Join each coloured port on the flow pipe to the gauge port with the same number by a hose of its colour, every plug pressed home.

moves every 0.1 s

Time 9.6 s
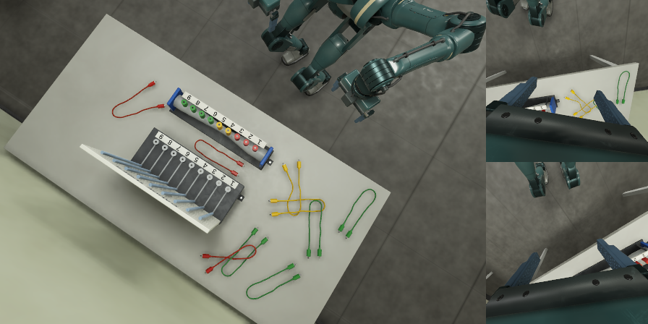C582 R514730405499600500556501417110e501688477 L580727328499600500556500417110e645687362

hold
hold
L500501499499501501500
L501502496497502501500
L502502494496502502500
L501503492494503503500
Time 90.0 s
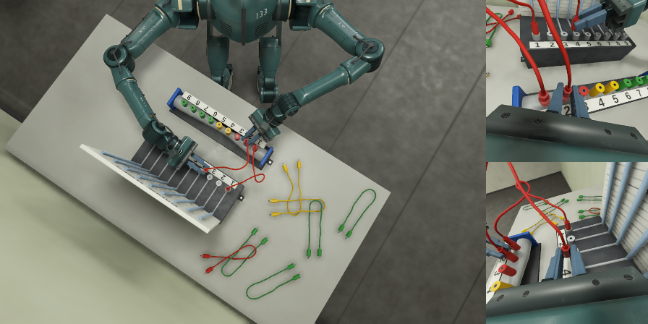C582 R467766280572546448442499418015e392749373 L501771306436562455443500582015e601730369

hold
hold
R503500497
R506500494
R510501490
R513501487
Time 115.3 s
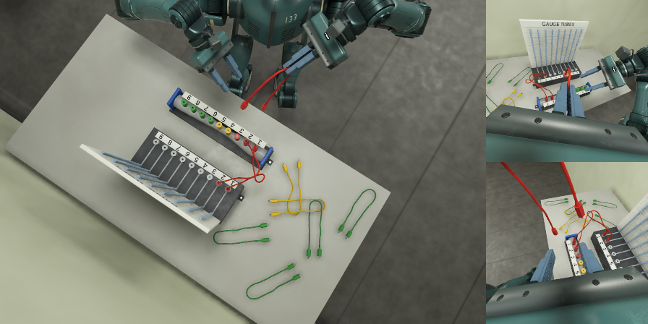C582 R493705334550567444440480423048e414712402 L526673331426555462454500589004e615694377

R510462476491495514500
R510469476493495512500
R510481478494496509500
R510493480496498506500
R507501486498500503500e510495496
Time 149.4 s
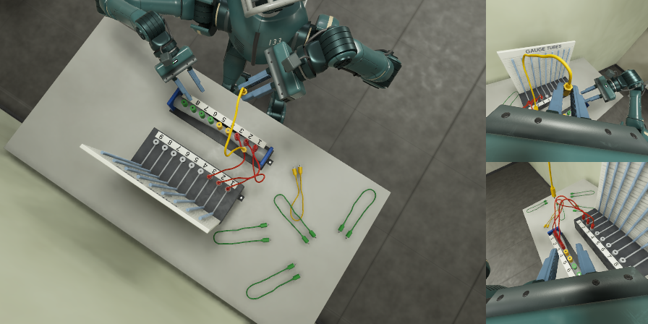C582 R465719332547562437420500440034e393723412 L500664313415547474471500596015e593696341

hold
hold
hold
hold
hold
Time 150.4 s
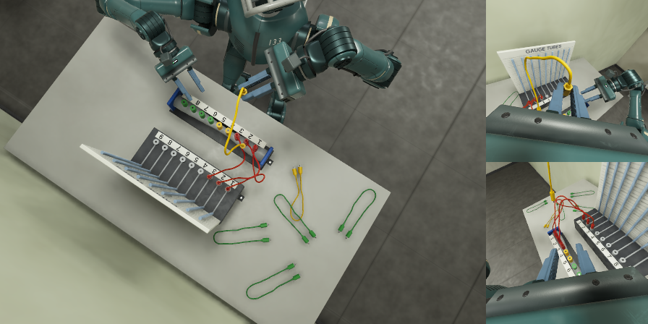C582 R465719332547562437420500440034e393723412 L500664313415547474471500596015e593696341

hold
hold
hold
hold
hold
hold
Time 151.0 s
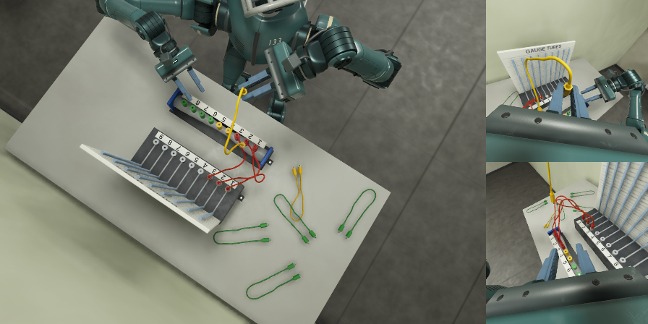C582 R465719332547562437420500440034e393723412 L500664313415547474471500596015e593696341

hold
hold
hold
hold
hold
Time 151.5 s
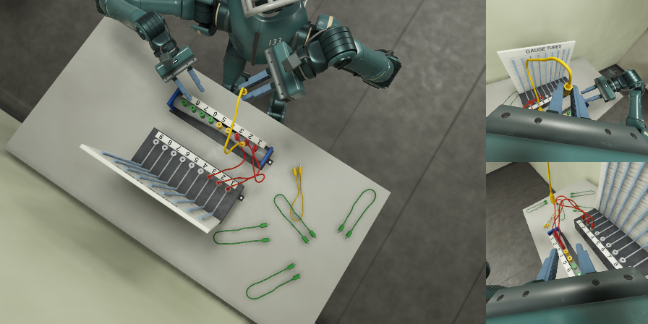C582 R465719332547562437420500440034e393723412 L500664313415547474471500596015e593696341

hold
hold
hold
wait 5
B499500501
B490497511
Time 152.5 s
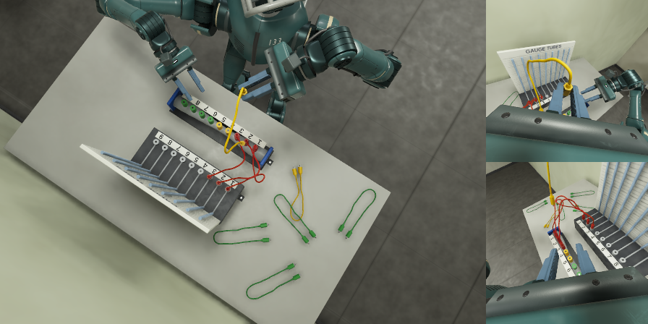C582 R465719332547562437420500440034e393723412 L500664313416547474471500596015e593696341

B476492527
B463487543
B456484551
B458484549
B468488538
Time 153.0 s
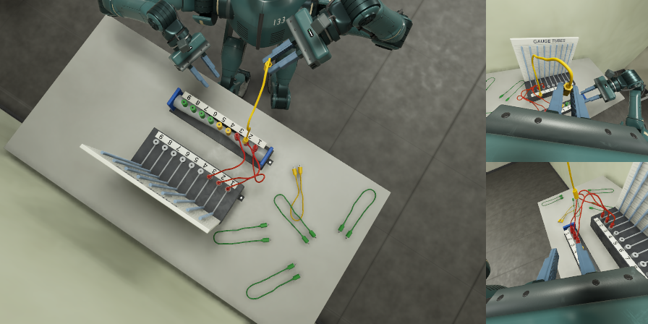C582 R478719344556562445430500429034e394723412 L515664331420547462457500590015e603696373

B482494522
hold
hold
hold
hold
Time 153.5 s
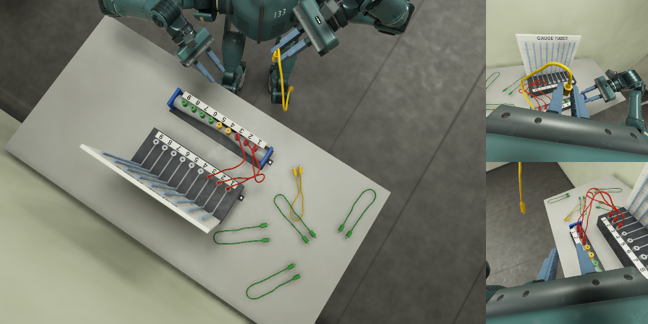C582 R480719347558562447432500426034e395723412 L518664335422547459453500588015e605696380

hold
hold
hold
hold
hold
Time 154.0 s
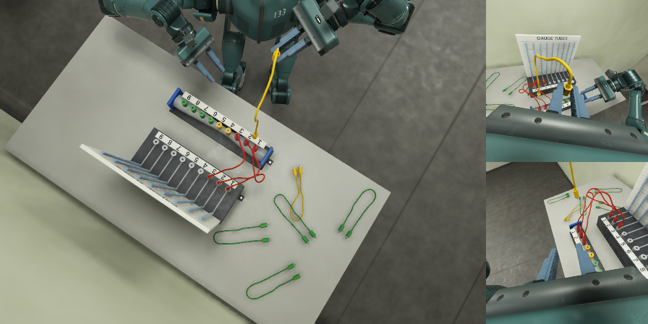C582 R481719347558562447432500426034e395723412 L519664335422547459453500588015e605696380

hold
hold
hold
hold
hold
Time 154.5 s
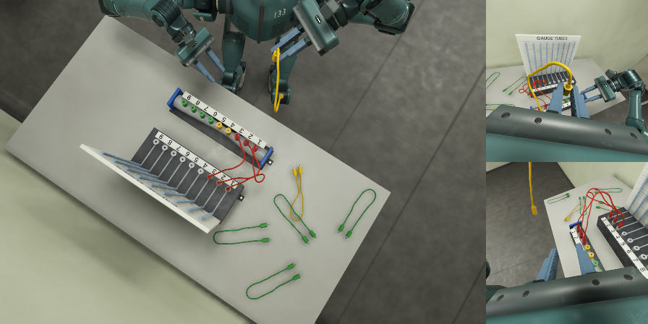C582 R480719347558562447432500426034e395723412 L519664335422547459453500588015e605696381

hold
hold
hold
hold
hold
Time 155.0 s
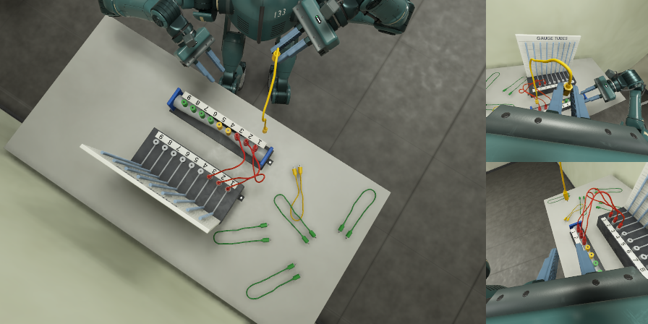C582 R481719347558562447432500426034e395723412 L519664335422547459453500588015e605696381

hold
hold
hold
hold
hold
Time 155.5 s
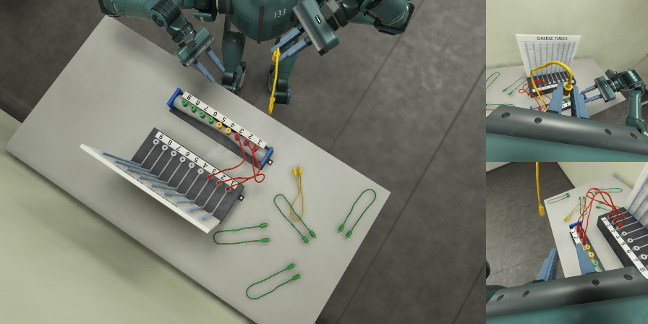C582 R481719347558562447433500426034e395723412 L519664335422547459453500588015e605696381

hold
hold
hold
hold
hold
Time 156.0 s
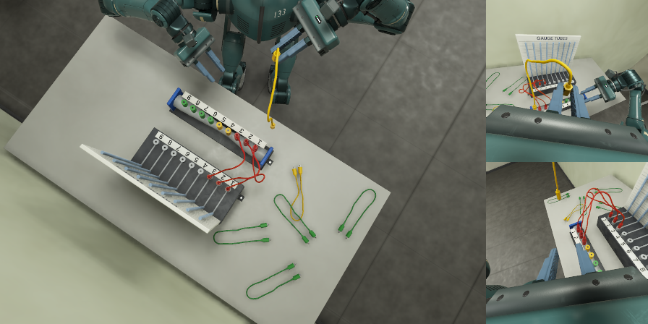C582 R481719347558562447433500426034e395723412 L519664335422547459453500588015e605696381

hold
hold
hold
hold
hold
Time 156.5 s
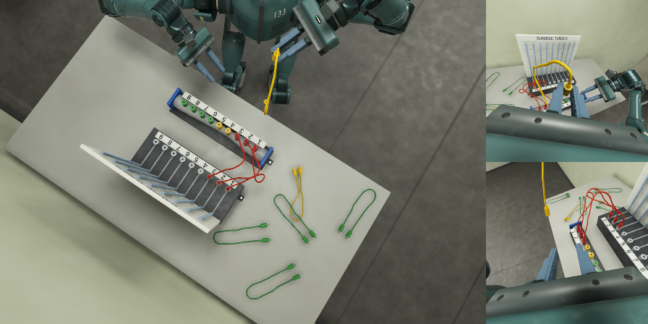C582 R481719347558562447433500426034e395723412 L519664335422547459453500588015e605696381

hold
hold
hold
hold
hold
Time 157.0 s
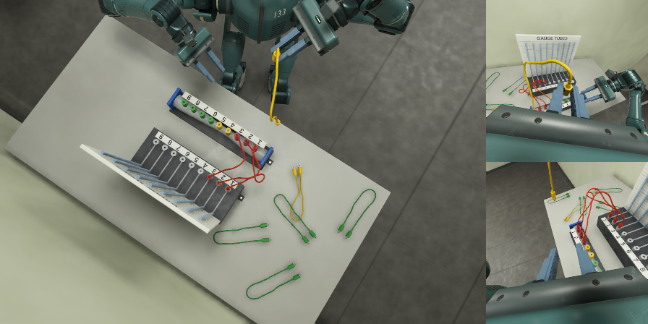C582 R481719347558562447433500426034e395723412 L519664335422547459453500588015e605696381

hold
hold
hold
hold
hold
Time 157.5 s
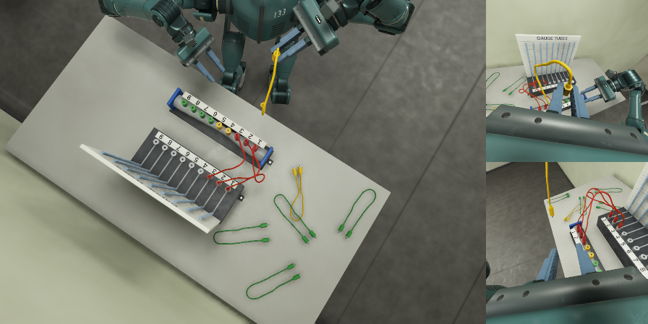C582 R481719347558562447432500426034e395723412 L519664335422547459453500588015e605696381

hold
hold
hold
hold
hold
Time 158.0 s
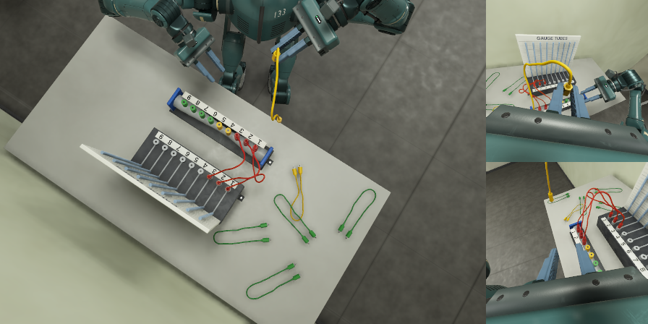C582 R481719347558562447432500426034e395723412 L519664335422547459453500588015e605696381

hold
hold
hold
hold
hold
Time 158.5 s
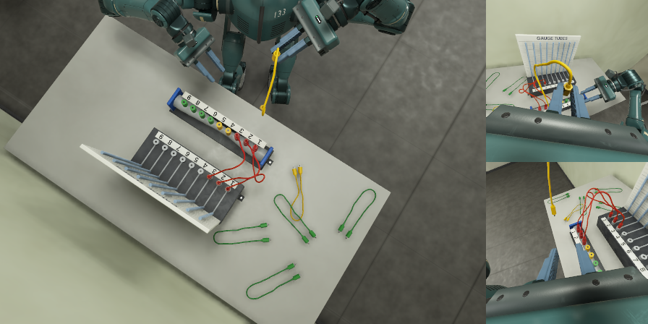C582 R481719347558562447432500426034e395723412 L519664335422547459453500588015e605696381

hold
hold
hold
hold
hold
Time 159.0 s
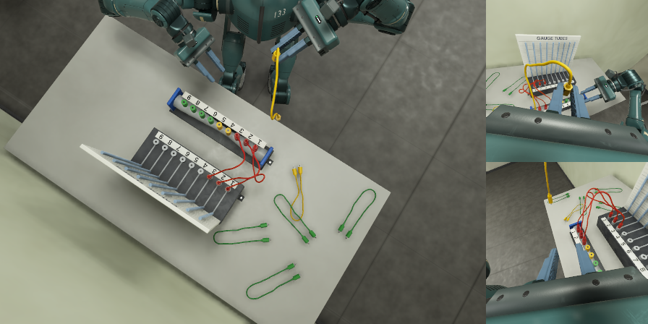C582 R481719347558562447433500426034e395723412 L519664335422547459453500588015e605696381

hold
hold
hold
hold
hold
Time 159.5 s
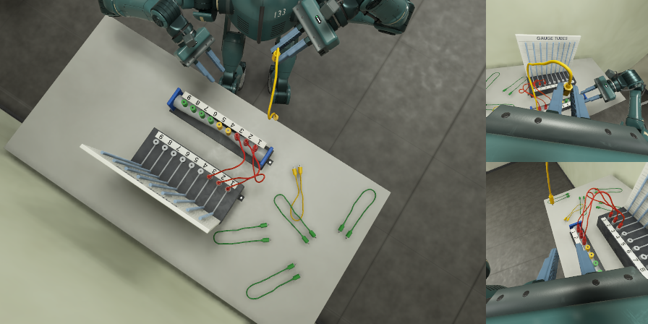C582 R481719347558562447433500426034e395723412 L519664335422547459453500588015e605696381

hold
hold
hold
hold
hold
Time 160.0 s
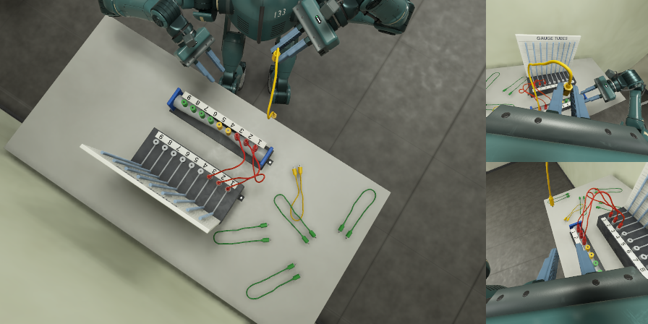C582 R481719347558562447432500426034e395723412 L519664335422547459453500588015e605696381

hold
hold
hold
hold
hold
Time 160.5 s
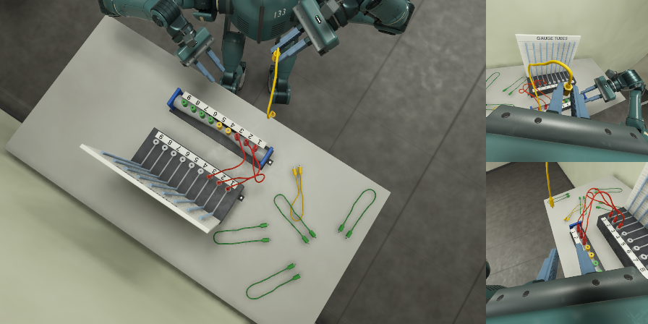C582 R481719347558562447432500426034e395723412 L519664335422547459453500588015e605696381

hold
hold
hold
hold
hold
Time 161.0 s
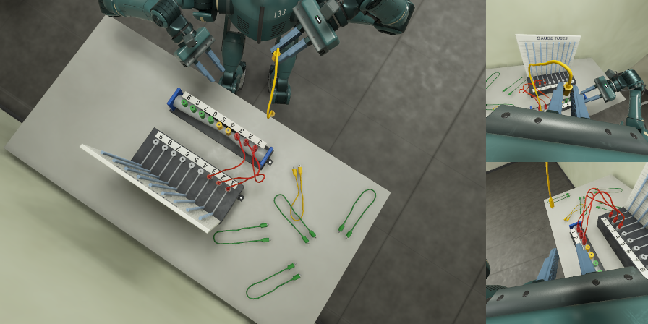C582 R481719347558562447432500426034e395723412 L519664335422547459453500588015e605696381

hold
hold
R506500496501500500500
R513500491502500500514
R525500484504500499500
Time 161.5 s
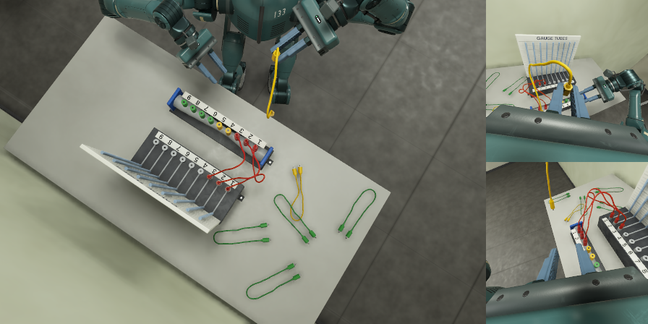C582 R483719345558562448433501426034e397722410 L519664335422547459453500588015e605696381

R534499478505499499500
R541499473506499499500
R544499471507499499500
R545500472507500499500e540485468
R544501472506500499500e541487472
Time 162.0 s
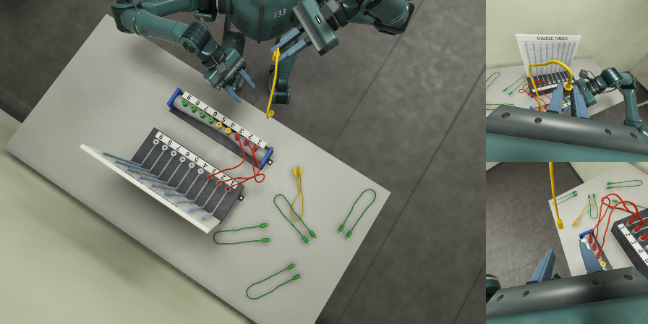C582 R505719331560567457434511426048e415713391 L519664335422547459453500588015e605696381

R538505475504500499500
R530510480503500499500
R520511487
R511508493500500499500
R504504497
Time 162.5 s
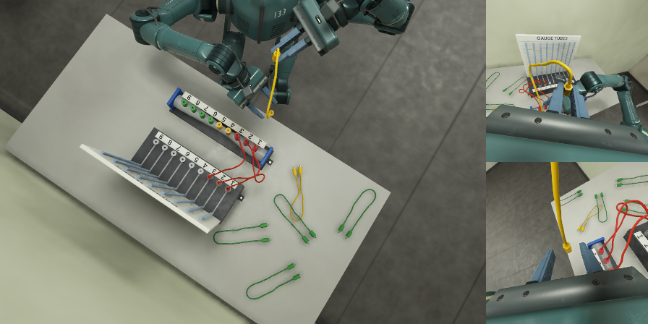C582 R519723321561569460434516426048e428712382 L519664335422547459453500588015e605696381

hold
hold
R500500501500500500486
hold
R500499500
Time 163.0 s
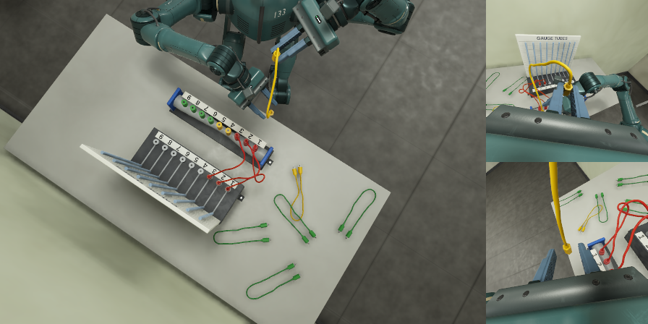C582 R520723321561569460434516427038e428713382 L519664335422547459453500588015e605696381

hold
R500500500
hold
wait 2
R501502499
R502504498500500501500
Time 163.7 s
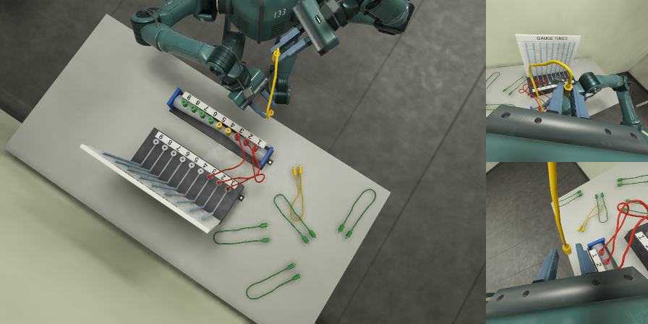C582 R520724321561569460434516426034e428713382 L519664335422547459453500588015e605696381

R505507497
R506508497
R505507497
R504505497
hold
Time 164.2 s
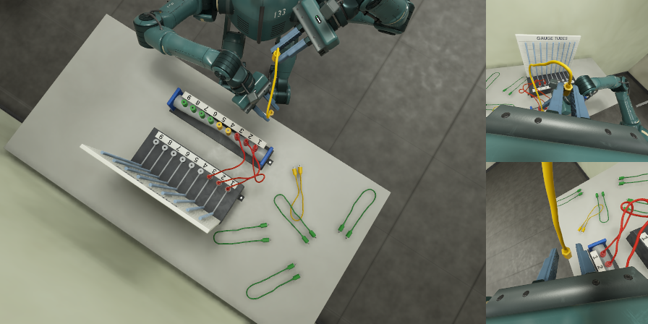C582 R522727319560569460434515426034e430714380 L519664335422547459453500588015e605696381

hold
R500500500500500500466
hold
hold
hold
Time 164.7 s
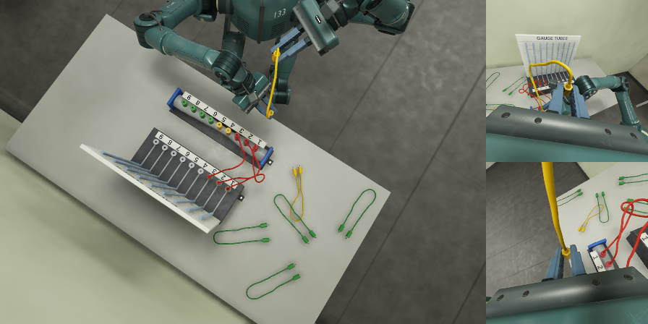C582 R522727319560569460434515427013e430714380 L519664335422547459453500588015e605696381

hold
hold
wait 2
R495501500499499500500 L499504500
R490503498 L498510499
R482505496 L495519498500499500500
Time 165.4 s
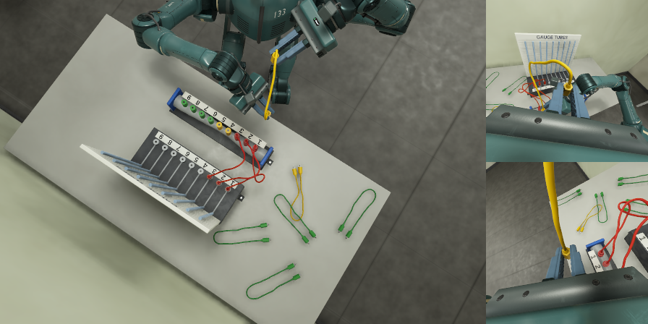C582 R519728319561569460435515426013e428715380 L518667335422547459453500588015e606697380

R474507495499499500500 L494527497500499499500
R465509493497499500500 L491536497501498499500
R458512491497499500500 L489544496501498499500
R454513491497498500500 L489548496501498499500
R452513490e473517514 L489549496500498499500e512512497
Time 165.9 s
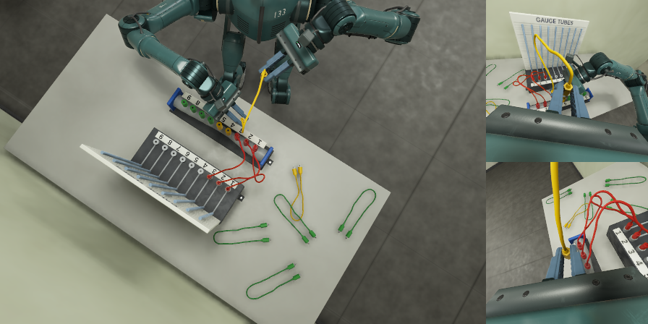C582 R498734315562567459437511423013e415723385 L513689333424548456450500586015e613703378

R452514490498499501500e475516515 L488549496500498499500e509510498
R452514490497499501500e477517514 L488550496501498499500e506509497
R452514490497498500500e480518513 L489551496501498499500
R452513489497498500500 L488553496500498499500
R456516487497499500500 L488554496500498499500
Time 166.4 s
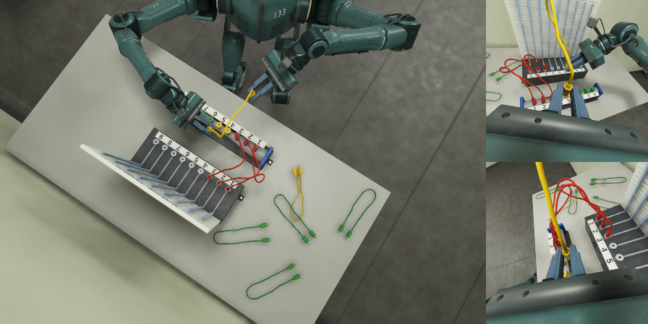C582 R472742309563565457439507421013e403733393 L506718330427550453446500584015e616709375

R462519484497499500500 L489554496501498499500
R468524480497498500500 L489556496501499499500
R473528476497499501500 L488559496500499499500e491507488
R481530473497499501500 L489557496500498499500
R485531471497499500500 L490555497
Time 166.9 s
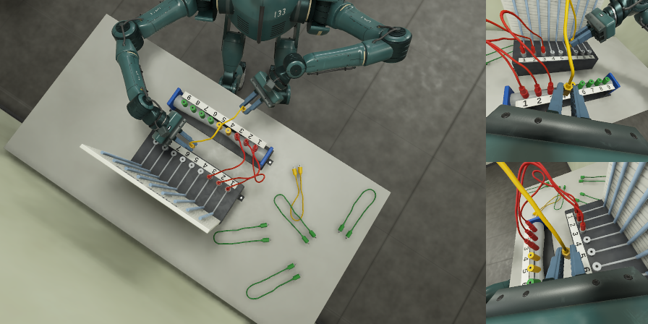C582 R457756297564563456441502419013e402741391 L499749328429552452444501583015e613713369

R489528474498499500500 L491546497
R492522480498499500500 L492537498500499499500e490516485
R496513488 L496522499e493509491
R497507493 L498512499e497506495
R499503496 L499506499e499504497
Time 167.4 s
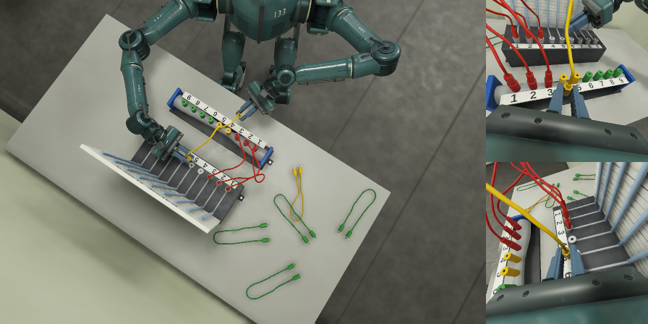C582 R453765289565562455443501418013e406747386 L497764327430552451443501582015e608721362

R499502498 L500504499e499502499
R499501499
L500501500
R500500500
hold
hold
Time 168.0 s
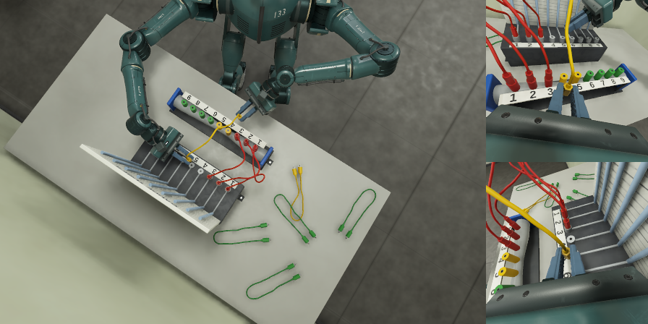C582 R453765288565562455442501418013e406747386 L496764327430552451443501582015e608722362

R502501498 L497500497
R505501495 L494500494
R508501491 L488501489
R512501489 L483502485500500501500
R514502486499500500500 L482503483
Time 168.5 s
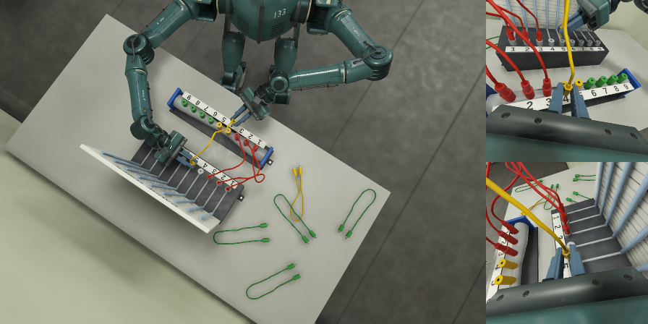C582 R457766284565562455443501418013e410747382 L490765322430552451443501582015e603722359

R514502485 L483503484
R512503488 L487504488e486499495
R508504492 L492505493e491500497
R505505495 L497506497
R502506498 L500508499
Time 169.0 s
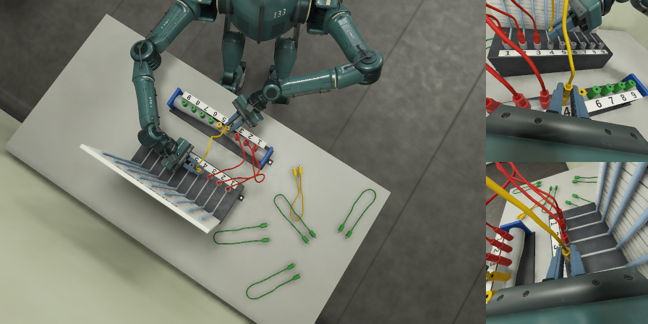C582 R462768279565561455443500418013e416747377 L485768317430552451443501582015e596724356

R501507500500500501500 L500509500501499500500
R500508500 L500512500
R500511500 L500516500501500498500
R500516499501500501500 L500521500
R500521499503500502500 L500522499503500497500
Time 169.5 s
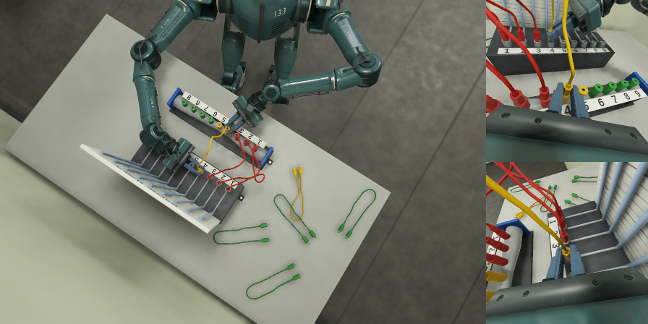C582 R462770279564561453442498418013e415749377 L485771317430551450443501582015e597727355

R501524499 L499521499
R500526499 L499520499
R501524499504499502500
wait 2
R501525499 L499522499
R501527499504499503500 L499524499504500496500
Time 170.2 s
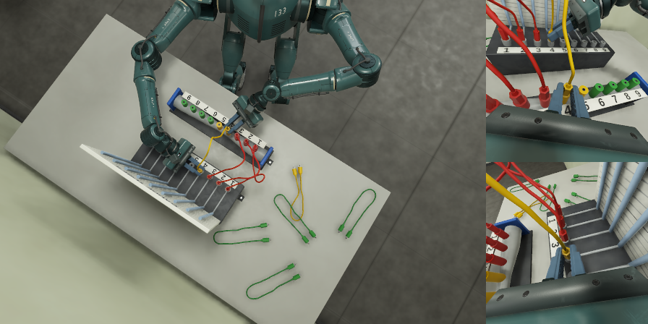C582 R462771279564561453442498419013e415750377 L485771317430550450443501582015e597728354

hold
R501526499 L499523499
R500520499504499502500 L500517499504500497500e495499499
R500513499 L500511500503500498500e497495501
R500505500502500501500 L500504500e498493502
R500499500501500500500 L500499500502500499500e499493502
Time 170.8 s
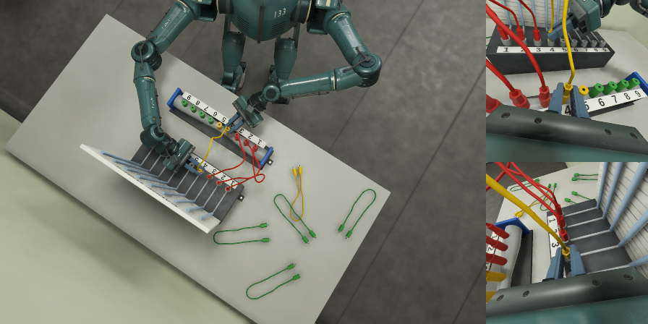C582 R462771279564561454442499418013e415750377 L485771317430551451443501582015e596726355

R500497500 L500497500e500495501
hold
hold
hold
hold
hold
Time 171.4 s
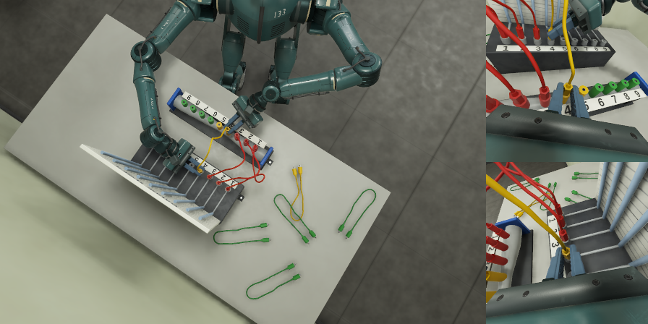C582 R462771279564562455442500418013e416749377 L485771317430553451443500582015e596725355

R500498500499500499514 L500499500499500501512
R500500500 L500500500
R500502501500500500500 L501503501500500500500
hold
R498500501 L502500501
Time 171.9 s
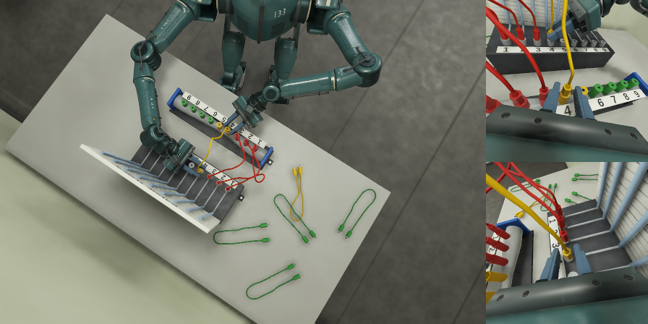C582 R462771279564561454442500418027e415749377 L485770317430552451443500582027e596726355

R497497502 L503498502
R495492503 L506493504
R492487505500500500507 L508487506500500500507
R489479508 L511479509
R487470510 L514470510e515478516
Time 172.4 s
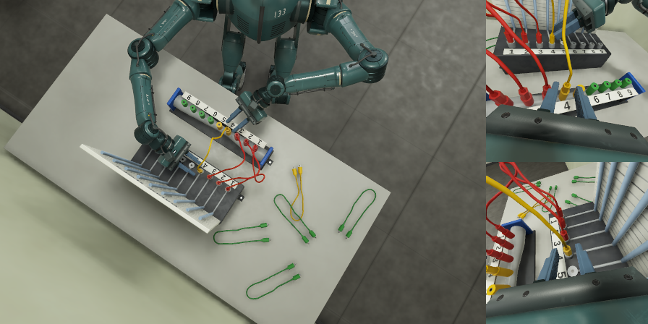C582 R459765281564561454442500418034e413746379 L489764320430552451443500582034e601722358

R486461511 L516461511e516473521
R485454512 L518454512
R489452517 L523451513501501499500
R495454524500501500500e489476516 L528452515501502498500
R504461533500502500500 L534456517501503497500
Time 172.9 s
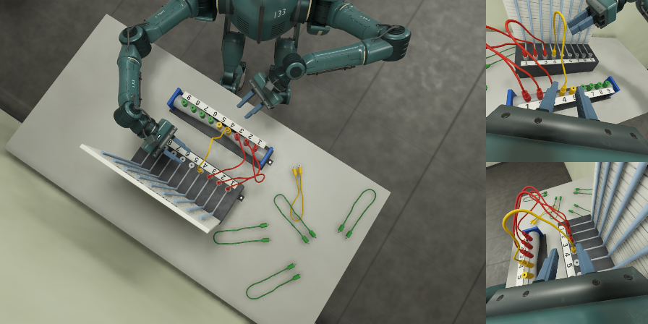C582 R453741290564561454442500419034e409735385 L501740327430553452444500583034e613711371

R512468541500502500500 L540462519502504497500
R520475548500502500500 L546468520503505496500
R526481553501503500500 L548473520503505496500
R529484556501503500500 L543477518503505496500
R529484557500503500500 L535483515503504497500
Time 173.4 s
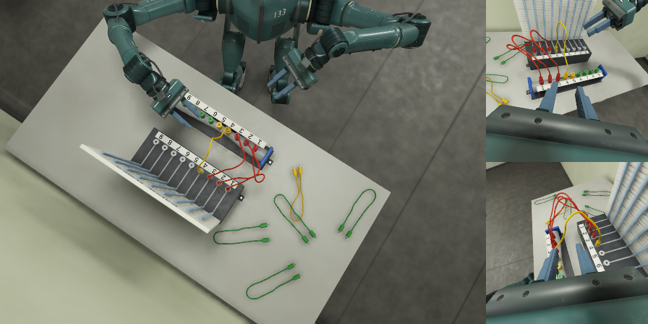C582 R464728317561562450437500422034e398730401 L525722338430559460451500587034e630717383

R528484555500502499500 L524489509502503498500e512505512
R528485554501502499500 L515493505501502498500
R524487547501502500500 L507497502
R519490537501502500500e499489512
R514493525e500490509
